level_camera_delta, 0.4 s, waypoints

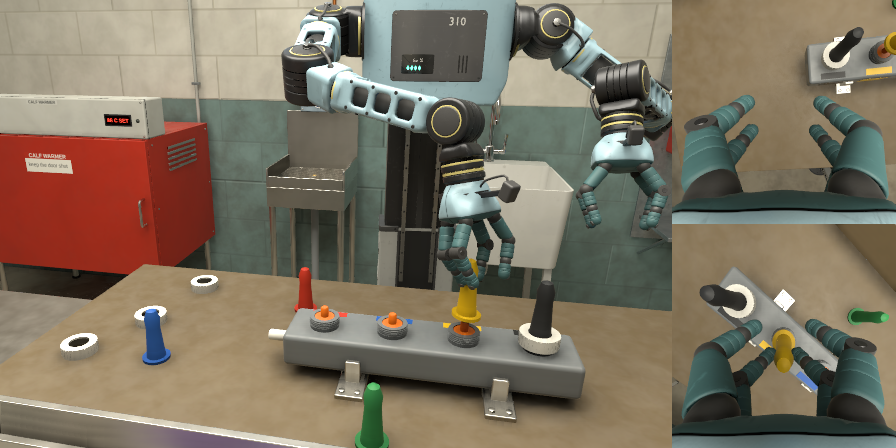R 207 298 668, 16 95 -28, -86 0 -51, 44, tips 19 -30 131, 19 30 131, -19 16 133, -19 -16 133. L 448 242 752, -7 90 -42, -95 6 29, 60, tips 19 38 131, 19 -38 131, -19 -38 131, -19 38 131. Base. Camera 493, 0 32 95, 100 0 0

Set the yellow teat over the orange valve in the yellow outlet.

R498501500500500500499t500500500i500500500m500491497r500509497 L500500500500500500499t500500500i500500500m500499500r500501500 B500500500
